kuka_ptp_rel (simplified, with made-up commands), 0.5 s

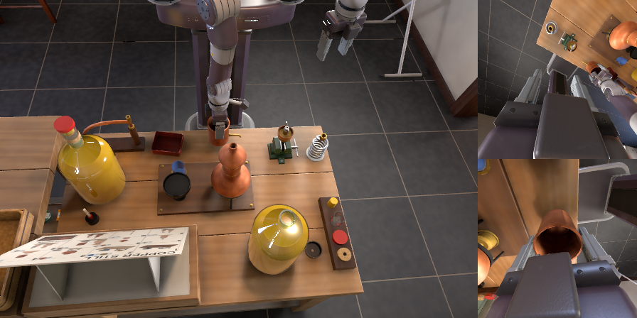R joints -32 57 46 83 1 -5 117, 304 -38 810, -1 -1 -100, -100 -6 1, 83. L joints 18 -1 21 119 0 41 0, 333 276 1178, -1 -1 -100, 31 -95 0, 61. Torso joints 865. Base. Camera 1039 -84 1813, -50 9 -86, 9 99 6

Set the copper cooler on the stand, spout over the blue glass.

R: PTP_REL {A1 6.48, A2 -7.92, A3 -7.52, A4 11.37, A5 0.47, A6 3.89, A7 -27.01}
R: GRIP(74.8)
L: PTP_REL {A1 -0.02, A2 -0.45, A3 1.19, A4 -0.77, A5 -0.01, A6 0.06, A7 0.03}
SET_torso({t1 0.9})
